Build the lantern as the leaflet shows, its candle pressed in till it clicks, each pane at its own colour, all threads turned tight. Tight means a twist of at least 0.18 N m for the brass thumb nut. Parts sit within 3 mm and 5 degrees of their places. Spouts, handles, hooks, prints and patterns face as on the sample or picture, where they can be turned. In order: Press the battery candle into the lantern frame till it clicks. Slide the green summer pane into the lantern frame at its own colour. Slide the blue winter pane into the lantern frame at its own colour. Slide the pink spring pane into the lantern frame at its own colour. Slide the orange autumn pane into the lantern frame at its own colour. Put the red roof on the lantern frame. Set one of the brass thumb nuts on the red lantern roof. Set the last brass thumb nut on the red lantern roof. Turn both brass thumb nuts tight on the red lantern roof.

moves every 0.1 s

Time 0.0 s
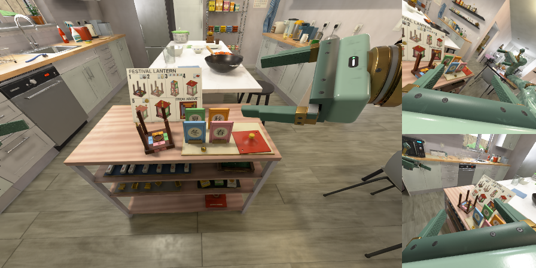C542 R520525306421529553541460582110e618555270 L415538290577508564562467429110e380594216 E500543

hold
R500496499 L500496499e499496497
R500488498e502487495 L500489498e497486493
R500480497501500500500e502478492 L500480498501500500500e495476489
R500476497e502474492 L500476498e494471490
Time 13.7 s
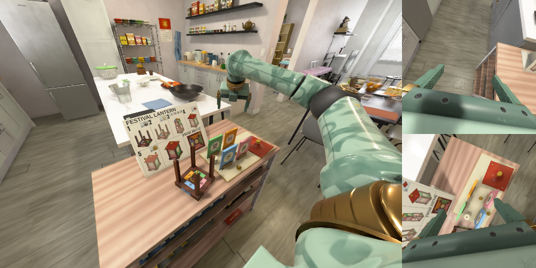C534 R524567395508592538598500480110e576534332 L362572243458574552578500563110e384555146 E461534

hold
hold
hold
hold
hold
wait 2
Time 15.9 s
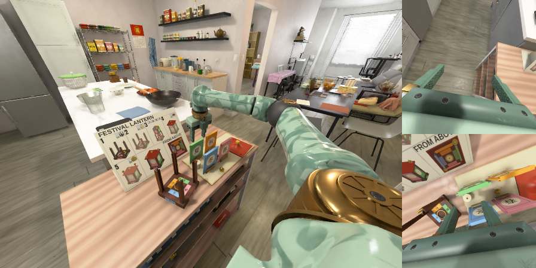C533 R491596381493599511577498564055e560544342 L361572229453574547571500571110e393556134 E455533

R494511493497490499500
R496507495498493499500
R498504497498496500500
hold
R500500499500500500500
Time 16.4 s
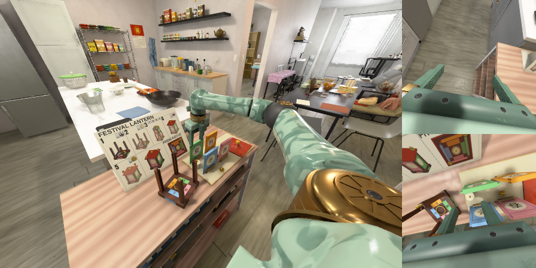C533 R490599379492599507571500570055e559546342 L361572229453574547571500571110e393556134 E455533

hold
hold
hold
R501504500
R501511499499500499500
R501520499498500498500
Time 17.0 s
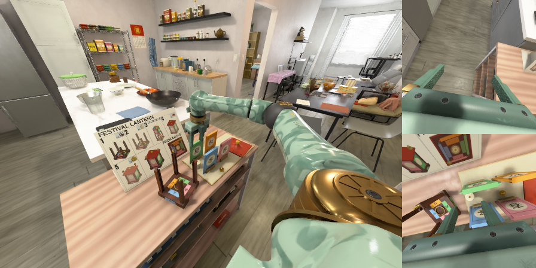C533 R490601379493600507571500570055e558546342 L361572229453574547571500571110e393556134 E455533

R501528498497500497500e494506501
R502534498497500497500
R502535498497500497500
R502534498
R500530498499500499500
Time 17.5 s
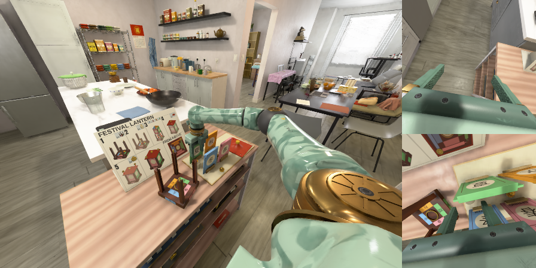C533 R491618378498600502571500570055e554552343 L361572229453574547571500571110e393556134 E455533

R501525499
R501522500
R500520500500500500500
R500518500
R500516500
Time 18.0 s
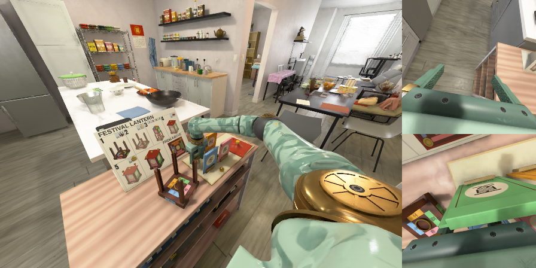C533 R490629378499600501571500570055e552557342 L361572229453574547571500571110e393556134 E455533

R500514500
R500510500
R500507500
hold
hold
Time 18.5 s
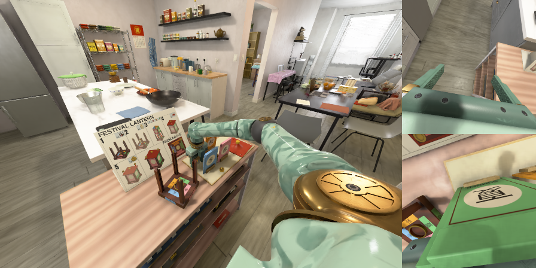C533 R490636378499600501571500570055e551559342 L361572229453574547571500571110e393556134 E455533

hold
hold
hold
R501499499
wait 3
R500499500500500500473
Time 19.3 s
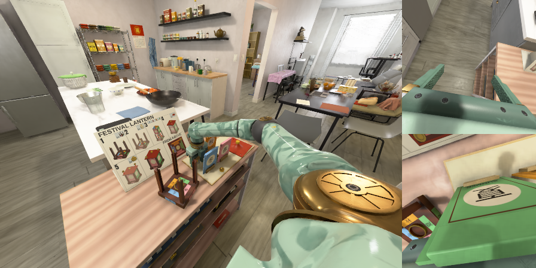C533 R491635378499600501571500570055e551559342 L361572229453574547571500571110e393556134 E455533

hold
hold
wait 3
R500496500
R501491500
R501482499
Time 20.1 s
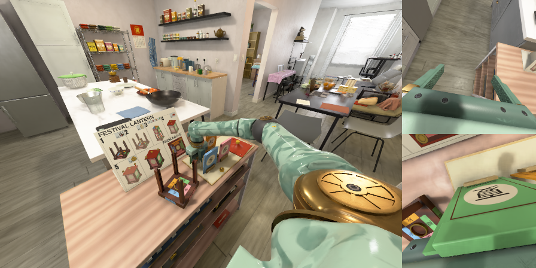C533 R491634378499600501571500570036e551558342 L361572229453574547571500571110e393556134 E455533

R501474499
R500465499e504483502
R500458500e504480502
R500452499
R500449499
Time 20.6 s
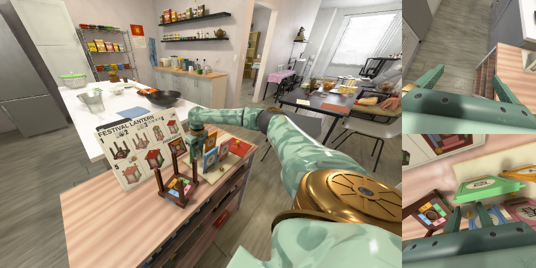C533 R491615378499600501571500570036e555550343 L361572229453574547571500571110e393556134 E455533

R500448500499501500500
R499452499499502500500
R498461497500505499500
R497471496500508499500
R495482495500513500500
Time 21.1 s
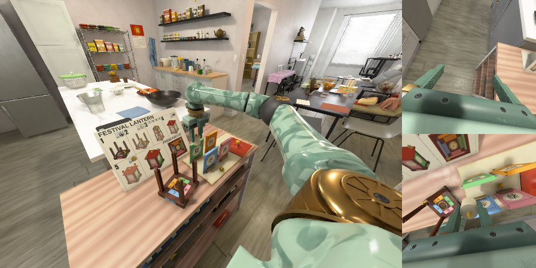C533 R490593377499600501575500566036e555542343 L361572229453574547571500571110e393556134 E455533

R494491493500516500500
R494496492500518500500
R494498492500518500500
R494498492500518500500e497493500
R494499492500518500500e497492500
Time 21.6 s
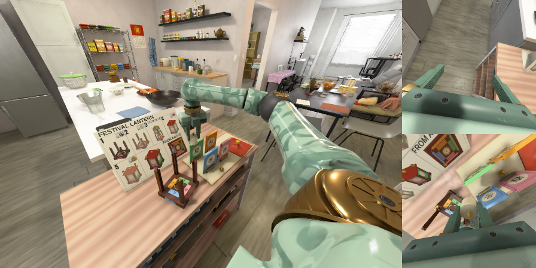C533 R487590373500600502593499538036e553539343 L361572229453574547571500571110e393556134 E455533

R494498492500519500500
R494498492500519500500
R494497492500518501500
R494498492499518500500
R494498492499518500500
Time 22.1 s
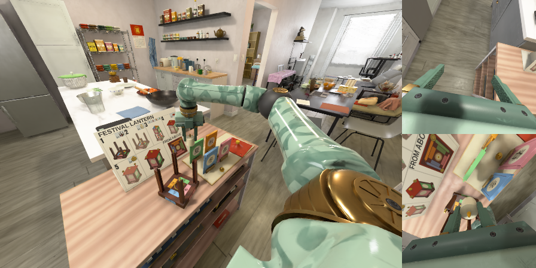C533 R483589369500600501600500504036e551536343 L361572229453574547571500571110e393556134 E455533

R494498492500518500500
R494498492500518500500
R494498492500518500500
R495498492500517500500
R495499493500515500500
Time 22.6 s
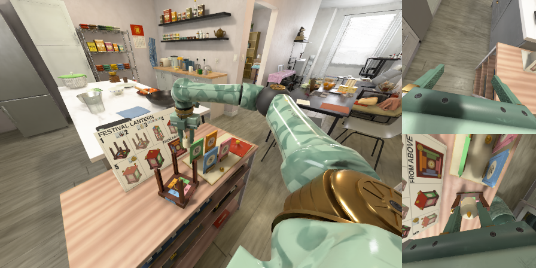C533 R480588365501600501596500471036e549534343 L361572229453574547571500571110e393556134 E455533

R496498495500512500500
R497498496500510500500
R498499497500507500500
R499500498500504500500
hold
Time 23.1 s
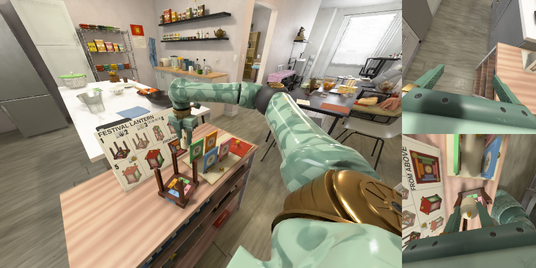C533 R479588363501600501590500456036e548533343 L361572229453574547571500571110e393556134 E455533

hold
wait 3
R499501497
R498504494
R496509489
R494514485
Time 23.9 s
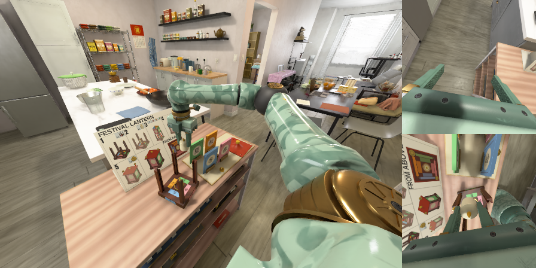C533 R478590361501600501589500455036e548533343 L361572229453574547571500571110e393556134 E455533

R492518480
R491521477
R491523476
R491523477
R492524481501500500500e491506501
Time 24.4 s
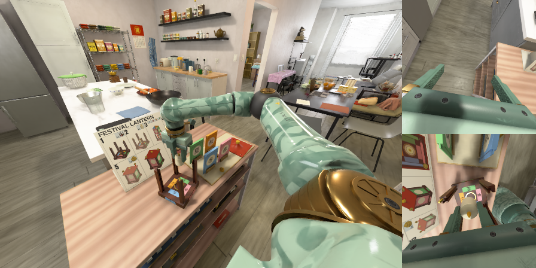C533 R473601349501600501590500455036e544537344 L361572229453574547571500571110e393556134 E455533

R494527485e492508501
R496529490e493512501
R498532494e495515501
R500533498
R501532500
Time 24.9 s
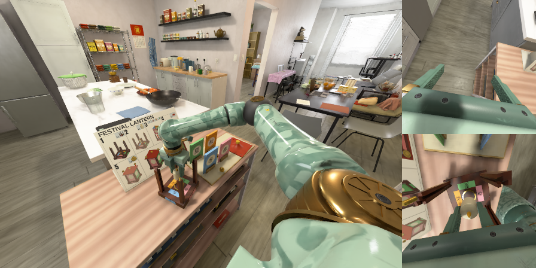C533 R471617344501600502589500455036e541544344 L361572228453574547571500571110e393555134 E455533

R500529500
R500525500
R501518500
R501513500
R500510500
